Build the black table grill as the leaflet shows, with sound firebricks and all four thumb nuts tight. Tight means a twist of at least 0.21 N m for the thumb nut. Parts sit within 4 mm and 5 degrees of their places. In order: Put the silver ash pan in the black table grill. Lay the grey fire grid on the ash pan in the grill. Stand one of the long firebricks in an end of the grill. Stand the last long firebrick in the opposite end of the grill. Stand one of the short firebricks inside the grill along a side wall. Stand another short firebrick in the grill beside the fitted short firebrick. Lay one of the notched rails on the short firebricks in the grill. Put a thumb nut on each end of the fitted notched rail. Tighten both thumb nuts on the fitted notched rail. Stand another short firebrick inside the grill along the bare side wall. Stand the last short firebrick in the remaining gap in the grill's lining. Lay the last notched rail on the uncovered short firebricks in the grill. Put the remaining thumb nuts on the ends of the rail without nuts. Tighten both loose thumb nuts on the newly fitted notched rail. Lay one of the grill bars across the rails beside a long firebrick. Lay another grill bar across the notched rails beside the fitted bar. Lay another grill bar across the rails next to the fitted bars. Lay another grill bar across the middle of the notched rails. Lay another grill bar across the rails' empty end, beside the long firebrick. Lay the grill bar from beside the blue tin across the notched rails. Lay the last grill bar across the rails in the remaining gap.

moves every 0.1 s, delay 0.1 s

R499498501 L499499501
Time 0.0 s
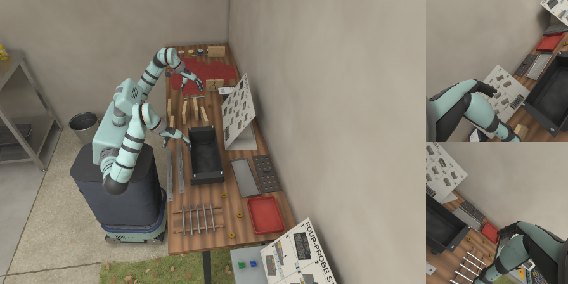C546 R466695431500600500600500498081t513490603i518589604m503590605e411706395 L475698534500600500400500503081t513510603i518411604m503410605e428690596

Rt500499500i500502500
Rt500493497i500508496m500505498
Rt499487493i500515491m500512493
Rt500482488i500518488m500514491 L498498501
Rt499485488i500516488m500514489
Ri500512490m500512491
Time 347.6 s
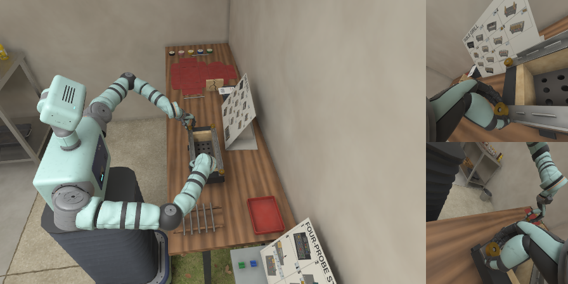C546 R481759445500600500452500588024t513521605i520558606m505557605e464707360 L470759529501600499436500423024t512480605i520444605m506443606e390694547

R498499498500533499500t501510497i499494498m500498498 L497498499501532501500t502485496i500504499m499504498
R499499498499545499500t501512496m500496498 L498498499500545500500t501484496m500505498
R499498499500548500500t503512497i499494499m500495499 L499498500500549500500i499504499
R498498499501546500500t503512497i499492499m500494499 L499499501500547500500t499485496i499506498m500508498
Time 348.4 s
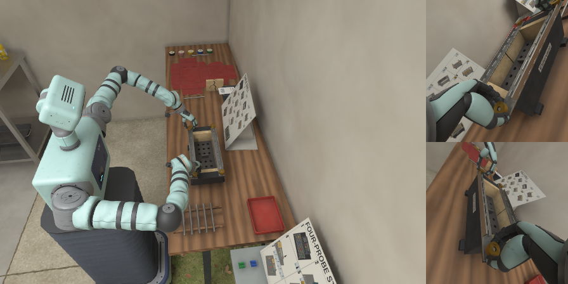C546 R480759445499600499563501578020t512524604i520557605m505556605e466697354 L469759529499600501404498529020t515477604i520445605m505444605e381686548

R499498500500549499500t503513496 L501498501499549499500t498486496i499505499
R500498501500552499500t502510497i499493498m500496498 L501498500498552500500t497487496i499504499m500506498
R500498501500552499500t502507498i499495499m500497499 L501498500499553500500t497489497m500505498
R500498500499546499500t501504499i500498500m500499500 L501498499499546499500t499495499i500502499m500503499
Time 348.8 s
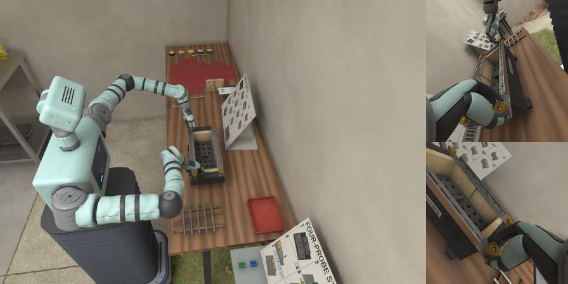C546 R480759445499600501599501515020t511523604i520556605m506556604e466698366 L469759529499600500449499586020t515477604i520444605m505444605e387697547

R500497499499536499500t501501500i500501500m500501500 L501497498499536499500t500501500i500501500m500501500
R500497499499515499500t501501500i500502500m500502500 L501497498500516500500t500501500i500500499m500499500
R500498499499491499500t501500500i500503500m500502500 L501498498501491500500t500502500i500499500m500499500
R499498499500470499500t502500500i500504500m500503500 L499498498501470500500t500502500i500498500m500498500e477488508
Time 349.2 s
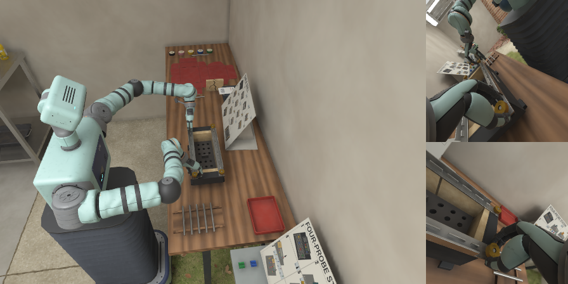C546 R480759445499600500598501478024t510521605i520557605m506557605e463696378 L469759529500600500483500599023t515479605i520443605m505443605e398703544

R499498498500454500500t502499500i500504500m500503500 L498497498500455500500t500503500i500498500m500497500
R499498498500447500500i500502500m500502500 L499497498500447499500
R499499498501445500500e503504458 L499499499500445499500t500501500
R500499498501450500500t500498500 L499498499500450499500t499501500
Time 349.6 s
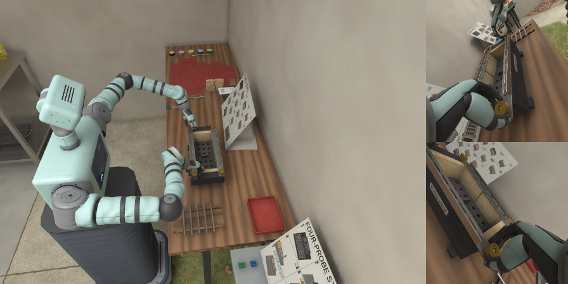C546 R480759445499600499589501545028t512520605i520561605m506560605e466700364 L469759529499600501424498565028t515481605i520440605m505440605e386695548

R500499498501456500500 L499498498500457499500t498501500
R500499499500459501500 L499499498499461499500
R500498499500459501500 L499498498499460499500i500499501
R500498499501457500500 L500498499500458499500t499500500
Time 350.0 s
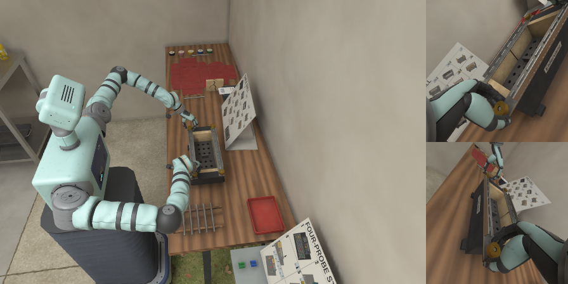C546 R480759445500600498541502591030t512518605i520561605m506560605e466698353 L469759529498600500400498505029t514482605i520440605m505440605e381686548

R501498499501455500500e497521503 L500497499501454499500
R501498499500451501500 L500497499501449499500
R499498499501453501500t500505500i500495500m500496501 L500498499501453500500t500495500i500505500m500505500
R498498500502465501500i500495500 L500498499501467500500t500495499i500503499m500502499
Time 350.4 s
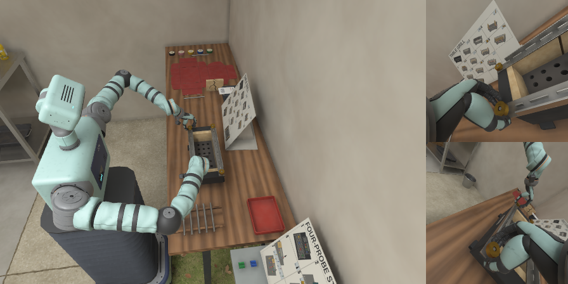C546 R481759445500600499473501596030t512518605i520560605m506560605e465703355 L469759529500600499421499438030t513482605i520439606m505440605e385691548

R499499500501480500500t500502500i500499500m500498500 L499498500502481500500t500498500i500503500m500501500
R498499499500492500500t501504499i499499499m500499499 L498498499501491501500t500498500i500502500m500501500
Rt501510497i499496499m500497498 Lt501491498i499505499m500504499
Rt501514496i499494498m500495498 Lt501485496i499507498m500507498
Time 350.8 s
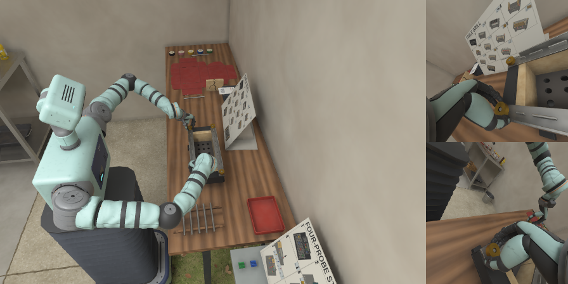C546 R480759445500600500449499586024t513521605i520557605m505557605e464707361 L469759529500600499440500420024t513480605i520443606m505442605e391695546

Rt501514496i499494499 Lt501484496i499508498m500507498
R499498499500505500500t501514496m500494498 L499498500501505500500t502484496i499508498m500507498
R499498500500515500500t501515496i499493499m500493498 L499498500500515500500
R499498499499528499500 L499499499500528500500
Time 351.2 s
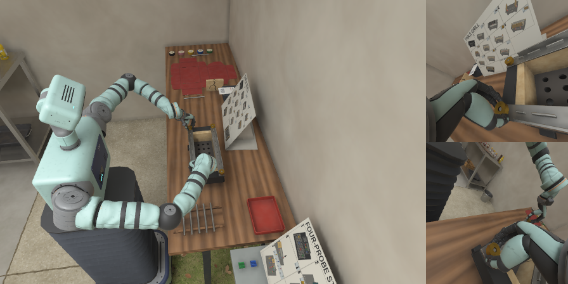C546 R480759445499600500454500589021t513523604i520556605m506557605e464707360 L469759529500600500435500424020t513478604i520445605m505445605e391695547

R500499499499541499500m499493498 L499499499500541500500t501487496i499506498m500505498
R500499499500548499500 L499499499500548500500t500489497i499505499m500504499
R499499498501546500500t501513496i499494498m499494498 L499499499499548500500t500491498m500503499
R499499499501543500500t500511497i500495498m500495498 L500499499499545500500t500492498
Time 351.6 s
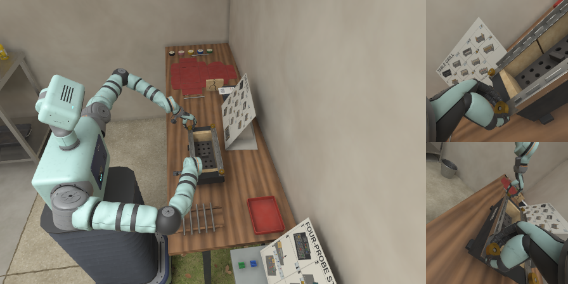C546 R480759445500600499515501599020t513524604i520556605m505556605e466700353 L469759529499600500403499476021t513477604i520444605m505444605e383689548

R500499499501542500500t501509498i500496499m500496499 L500499499500541499500
R500498499501540499500 L500499500500539499500
R500498499500542499500t502512497i499495499m500494498 L500499500500541500500
R500498499500547500500t501511497m500494498 L500498500499547500500
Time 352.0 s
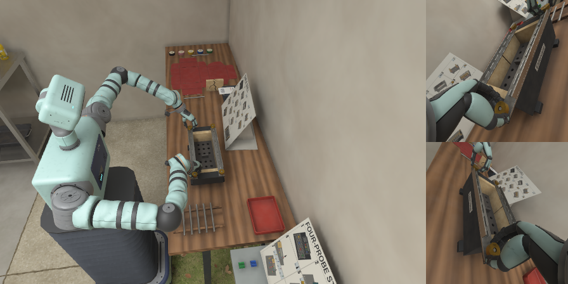C546 R480759445500600500570500572021t513523604i520556605m505557605e466698354 L469759529499600501407499538021t514478604i520444605m505444605e381687548

R500498499500551500500t501510497m500495498 L500498499499551500500
R501498499500552499500t500509498 L500498499499553500500
R500498499500549499500t500506499i499497499m500497499e493493545 L500498499499549500500t499495499i500504499m500502499
R500498499499540500500t500502500i500501500m500500501 L500498498499540500500t500499500i500501500m500501500
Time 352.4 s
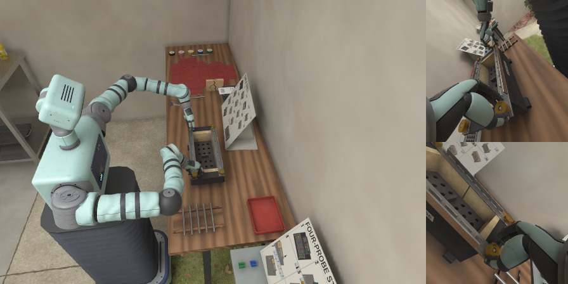C546 R480759445500600501600500504021t513522604i520555605m506556605e465699369 L469759529500600500459500591021t514477604i520443606m505444605e390698547

R500498498499524500500t501500500i500502500m500501500 L500498498500525500500t500501500i500499500m500499500
R499498498500500500500i500503500m500502500 L499498498501501500500t500502500
R498498498500478500500t501500499i500503500m500503499 L499498498501478500500t500502500i500498500m500498500
R498499498500460500500t501499499i500504500m500504500 L498498498500460500500t500503500i500498500m500497500
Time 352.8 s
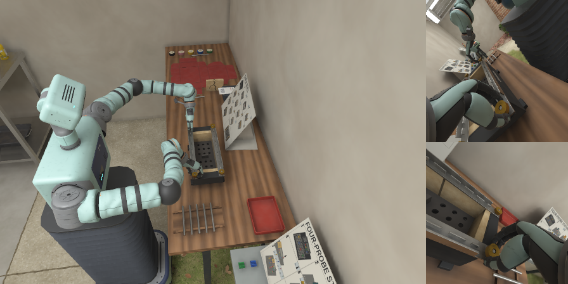C546 R481759445500600500599500484025t513520605i520557605m506557605e463696377 L469759529500600500478500598024t514479604i520442606m505443605e398701544

R498499498500449501500i500502500m500502500 L498498499500449500500i500498500
R499499498500445501500e504506457 L499498499501445500500
R500499498501447500500t499499500 L499498499500447499500t499501500i500499500
R500499499501453500500m500501500 L499498498499454499500m500499500
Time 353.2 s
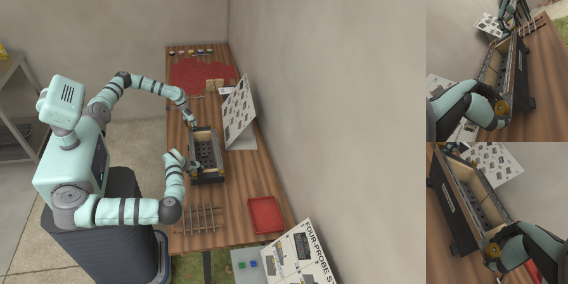C546 R480759445500600499583501555028t514519604i520560605m506560605e466700361 L469759530498600501417498555029t514481604i520440606m505440605e384693548

R499499499501458501500 L499498498499460499500
R499498500501459501500i500501500 L499498498500461499500
R500498500501458501500 L499498498500458499500
R500498499501456501500 L500498499501456499500
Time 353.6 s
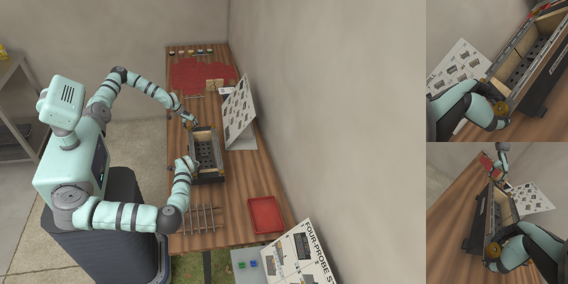C546 R480760445500600498532502595030t513519604i520560605m506561605e466698352 L469759529498600500400498495030t513482604i520439606m505440605e381686548

R501497499501452501500 L500497500501451499500
R500497500502450501500t500502500i500498500m500498500 L500497499501449499500t499497500i500505499m500502500
R499498500502460501500t500504500i500496500m500496500 L500498498501461500500t499495500m500504500
R498499500501477501500 L500498499501477501500m500504500
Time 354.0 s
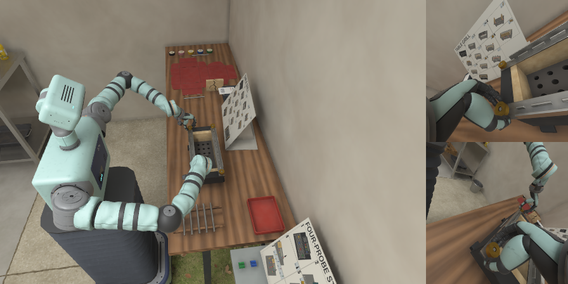C546 R481759445500600499463501593028t513519604i520560605m506560605e465703357 L469759529501600499428500431027t513481604i520442605m505440605e387693548

R498498500501499500500t500499500i500501500m500501500 L499498499501498501500t500496500m500501500
R498498499500519500500t500503500i500499500m499500500 L498498499501518500500t501490498i499503500m500502499
R499499498499536500500t501509498i499497499m499497499 L498498499500536500500t502484496i499506499m500505498
R500499499500546499500t501516496i499492498m499493498 L498499499500547500500t501484495i499506498
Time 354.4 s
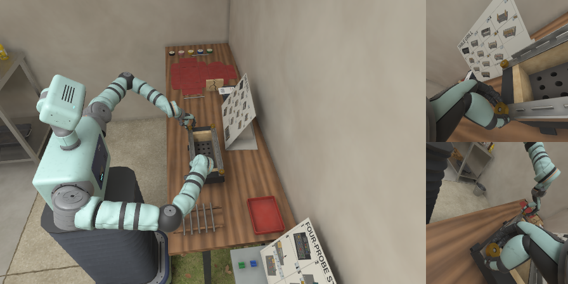C546 R480759445500600499472501596024t513521604i520559605m505558605e465704357 L469759529500600500422500437021t513478605i520445605m505443605e388694547

R499499499501547499500m500493498 L499499500500548500500t500485495i499508498m500507498
R498498499501545500500t502513496i499492498m500493498e502487497 L499499501500546500500t499487496
R499498500501542501500e500506502 L499498501500544500500
R500498500501540500500 L500498501500540500500
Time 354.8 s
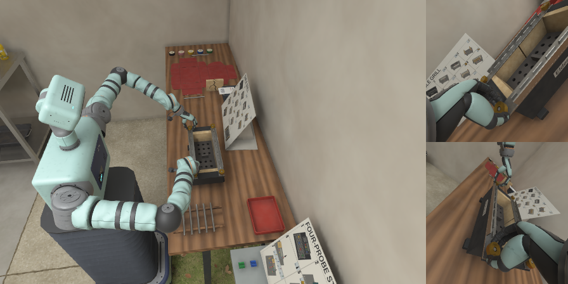C546 R480760445500600499540501592020t512525604i520557605m505556604e466695353 L469759529499600500400499503019t515476604i520445605m505444604e381687548

R499497500501540499500t503513496 L501498501500539499500t498489497i500507498m500506498
R499497500500545499500 L501498501499544499500t497490498i500505499m500505499
R500498500500550499500 L500498501499550500500t497491498i500504499m500503499
R500498500500552499500 L501498500499553499500t496493498i499503499m500502499
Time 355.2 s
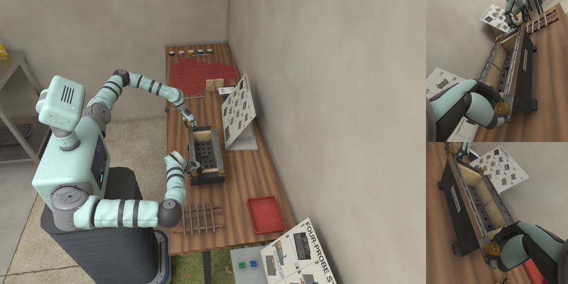C546 R480759445499600500587501549020t513524604i520557605m505556604e466698359 L469759529499600501422499562019t515477604i520446605m505444605e383690548

R500497500499552500500t501511497i499494499m500496499e493493547 L501498500499552499500t497495499i499502500m500502500
R500497500499544500500t501505499i500498500m500499500 L501498499499545500500t499498500i500501500m500501500
R500497499499533499500t501500500i500501500m500501500 L501498499500534500500t500501500i500501500m500501500
R500497498499520499500t501500500i500502500m500501500 L501498498500520500500t500501500i500500499m500500499
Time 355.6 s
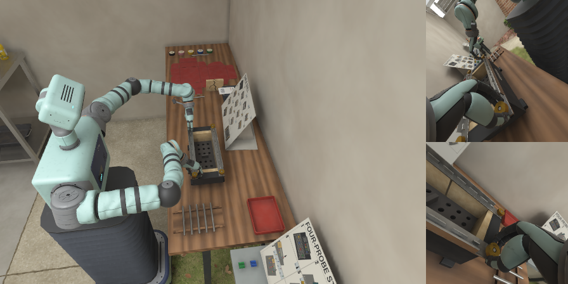C546 R480759445500600501598501481021t511523604i520557605m505556605e464697376 L469759529500600500481500598021t515477605i520444606m506443605e396701545

Rt501499500i500503500m500502500 Lt500502500i500499500m500499500
Rm500503500 Lt500502500i500498500m500497500
Ri500501500m500502500 Lt499503500i500497500m500496500
R499499499t502501500 Lt499503500m500498500
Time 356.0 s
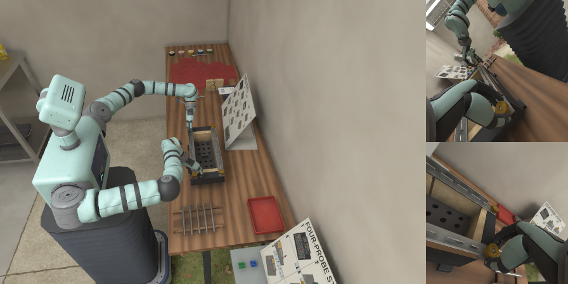C546 R480759445500600500595500469026t511520604i520559605m505558605e462695380 L469759529500600500492500600025t515480605i521442606m506441605e400702543

Rt502501499i500499500
R499499499500499500500 L499498499500499499500t499501500i500498500
R499498499500490500500t502502499 L499498499500491499500t499500500
R499498499500479500500 L499498499500479500500t498500500
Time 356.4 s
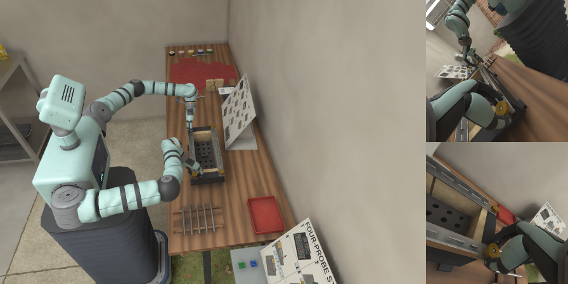C546 R480759445500600500596500472026t512520604i520559605m505559605e462695380 L470759529500600500490500599030t515482605i521440605m506440605e400702543

R499499498500465501500t502502500 L499498498501465500500i499500500m500499500
R499499498500453501500t501502500 L498498498501452500500
R499499498501447500500 L498498498500447500500
R499498498501446500500t500502500e503502460 L499498499500446499500
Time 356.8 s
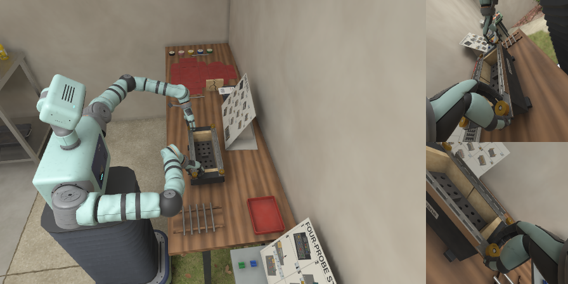C546 R480759446500600499595501530025t514521604i520558605m505559605e465699368 L469759529499600501436498577030t513482605i520439605m506439605e388697547

R500499498501451500500t499502500 L499498499500451499500
R500499498501456501500 L499498499500457499500
R500499499500458501500t499500500 L499499498500459499500
R499499499500457501500t499499500 L499498498500458499500
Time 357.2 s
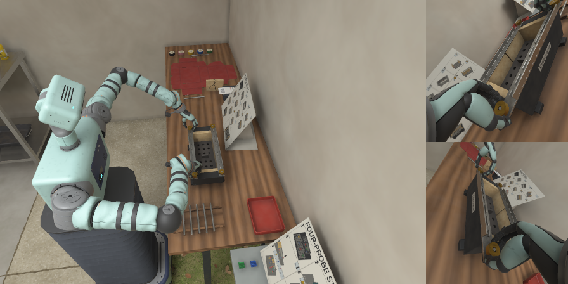C546 R480759445500600499552501586024t514522604i520559605m505559605e466698354 L469759529498600500401498516030t513482605i520440605m506439605e381687548

R500498499501457501500e499507498 L500497499500457499500
R501497499501454501500t499499500e497525507 L500497500501453499500
R500498499500449501500 L500498499501449499500t500497500i500501500m500501500
R498499499501456501500 L501498499501456499500t500495500i500505500m500505500
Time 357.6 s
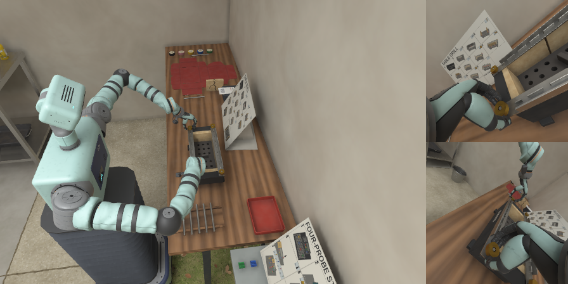C546 R481759445500600498485502599026t513521604i520559605m505559605e466702353 L469759529499600499414499449030t513482605i520440605m506439605e383690548

R498499500502471501500t500506499i500497499m500497499 L500498499502471500500
R498498500501492500500t501512498i499494499m500494499 L499498499502492501500t500498499i500501500m500499500
R498498499500513500500t501515496i499493498m500494498 L498498499501512501500t501493498i500501499m500500499
R498498499499532499500t501514496i499493499m500494498 L498498499500531500500t501487497i500503499m500502499
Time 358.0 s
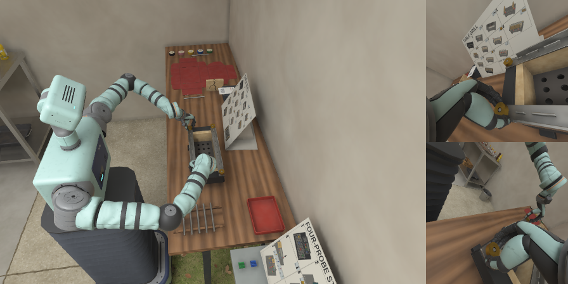C546 R481759445500600500456500590021t513523604i520557605m505556604e464707360 L470759529500600500433500426026t512481605i520443605m506442605e390695547

R499499499499545499500t502515496m500494498 L498498500500545500500t501482495i499506498m499506498
R499498499500548500500t502514496 L498498500500549500500
R498498499501545500500i499493498 L499498501500546500500i499507498m500507498
R498499499501543500500i499492498 L500498501500543500500
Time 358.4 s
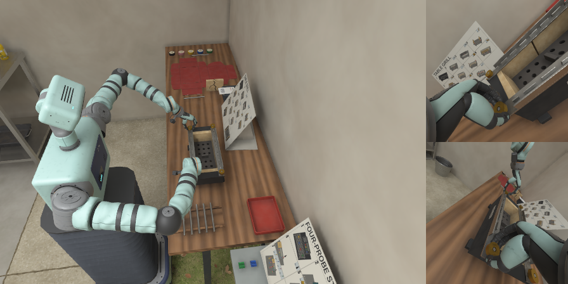C546 R480759445500600499520502598020t512524604i520557605m505556604e466699352 L469759528499600500402499481020t515476604i519444605m505442605e382689548

R499498500501541499500 L500498501500541500500t498487496
R500498500501540499500 L501497502500540499500
R499498500500543499500 L501497502500543499500
R500498500500548499500 L501497501499548499500t496486496
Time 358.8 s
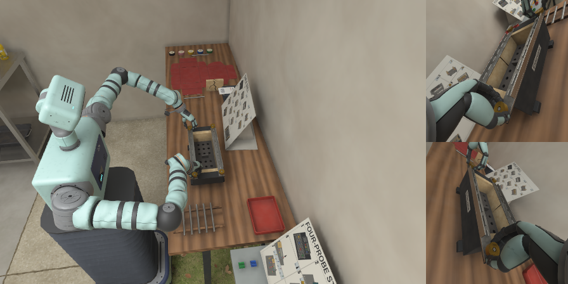C546 R480759445499600500574501568020t512524604i520557605m505556604e466698355 L469759529499600501409498542019t517476604i520445604m505443604e381687548

R500498500500551499500 L501497500499552499500
R500498500499553499500t503513496i499493498 L501497500499553500500t495487496
R501498500499547499500t502506498i499497499m500497499 L502497499499547500500t498494498i500503499m500503499
R501497499499537499500t501500500i500501500m500501500 L502497498499538499500t500501500i500501500m500501500
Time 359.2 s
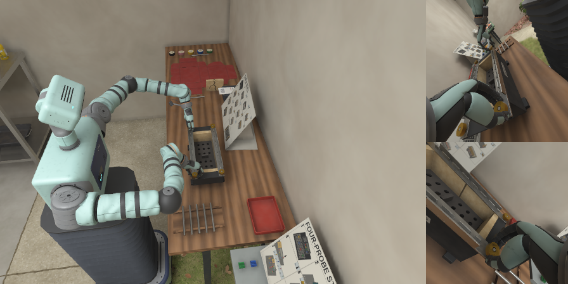C546 R480759445499600500600501498020t512523604i520556605m505556604e465698370 L469759529500600500464500593019t516475604i520444605m505443605e391699546

R500497499500517499500t501500500i500502500 L502497498500518500500t500502500i500499500m500499500
R500498499500493499500t501500500i500503500m500502500 L501497498501493500500t500502500i500499500m500498500
R499498498500472499500t501500500i500503500m500503500e505505478 L499497498501472500500t500502500i499498500m500498500
R499498498500456500500i500502500 L498497498500456500500m500498500
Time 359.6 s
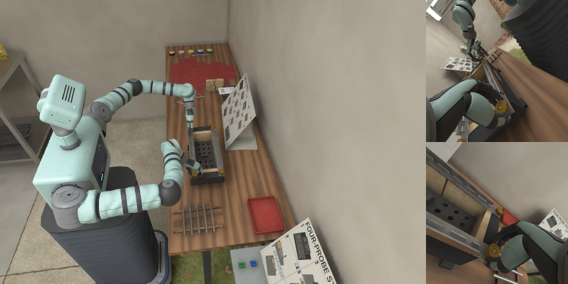C546 R480759446500600500599501488025t512520604i520558605m505557604e463697377 L469759529500600500474499597024t517478604i521442605m506441605e397702544

R499499498500448500500m500501500 L499498498500448499500t500501500m500500499
R499499498500445500500 L499498499500446499500i500501500
R499498498500448500500e502499466 L499498499500449499500
R500498498501454500500t500499500 L499498498500455499500t500501500i500501500m500500501
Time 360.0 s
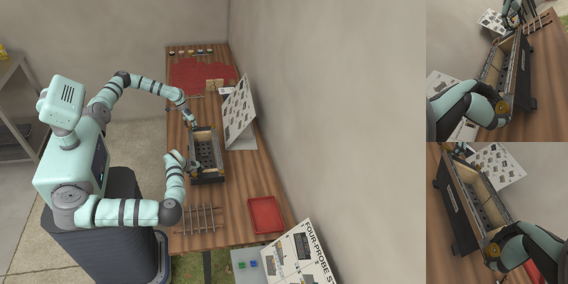C546 R480759445500600499580501560026t512520604i520560605m505559604e466700360 L469759530499600501414498551026t516480604i520441605m506441604e383692548

R500499499501458501500m500501500 L499498498499459499500
R500499499501458501500 L499498498499459499500
R500498499501457500500t500499500 L499498499500457499500t499500500i500499500
R501498499500455500500t500499500 L500498499501454499500t498501500i500498500m500499500
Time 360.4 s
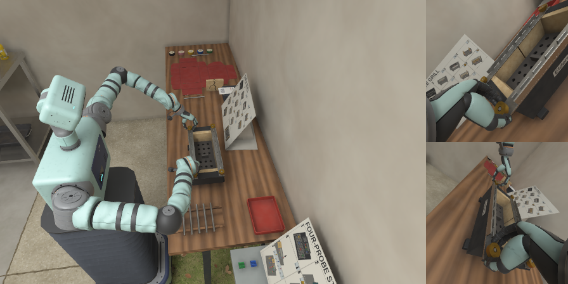C546 R480760445500600499526501596027t512520604i520560605m505560604e466698352 L469759529499600499401499489027t516481604i520442605m506441605e381686548

R500498499500450501500 L500498499501449500500t497501500
R499498500501453501500t500504501i500497501m500497501 L500497500501453500500t497496500i500503500m500504500
R498498500502466501500i500502501 L500498499502467500500i500502500m500502500
R498498500501480501500i500502500m500496500 L499499499502481500500t499499500i501500500m500501500
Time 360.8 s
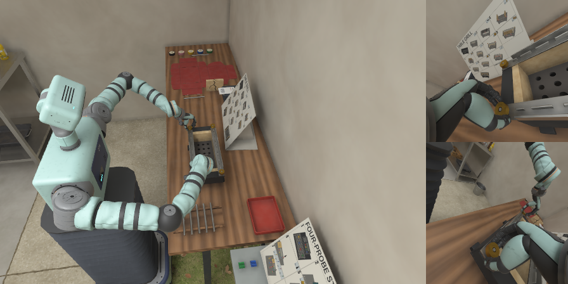C546 R481759445500600500459500591026t512520605i520559605m505558605e465704357 L469759529501600499430500428026t513480604i520442605m506442605e388694547

R498499499t501505498i500497499m500498499 L498498500501491501500t500499500i500499500m500501500
Rt501511496i499493498m500496498 Lt501492498i500503499m500504499
Rt502517494i499490498m500494497 L499498499t501486497i499507499m500507498
Lt501484495i499508498m499507497
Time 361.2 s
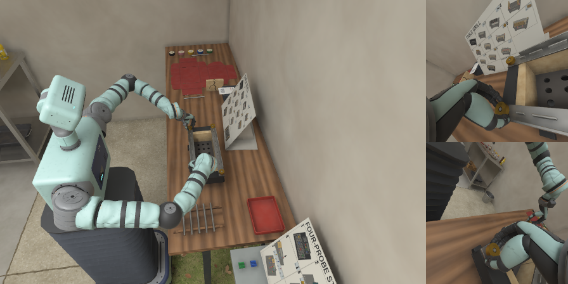C546 R480759445500600500449500586021t513523604i520557605m505557605e465706361 L469759529500600500440500420023t513479604i520443605m506444605e391696546

R499498500500505500500t501515496m500494498 L499498499500505500500t501485496i499505499
R499498500500514500500t500510498i500496500m500496499 L499498499500515500500t501484496i499506499m499507498
R499498499499527499500t500511497 L499498500500528500500m500507498
R500498499499542499500t501514496i499495499m500495498 L499498500500541500500e480481504
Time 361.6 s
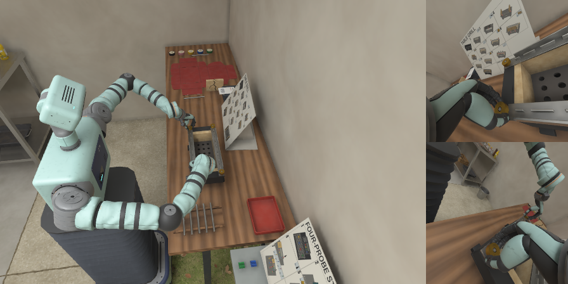C546 R480759445500600500463500593021t513523604i520556605m505556604e465705359 L469759529499600500428499431020t514477604i519445605m505445605e389695547

R500499499500548499500t501515496m500494498 L499499500500548500500t499486496i500505499
R499499499501546500500i499493498m500493498 L499499500499547500500t498490497i500504499m500505499
R499499499501543500500t501514496e500497498 L499499500499545500500t498493498i500503499m500504499
R500498499501542500500 L500499500500542499500t498495498i500502499m500503499
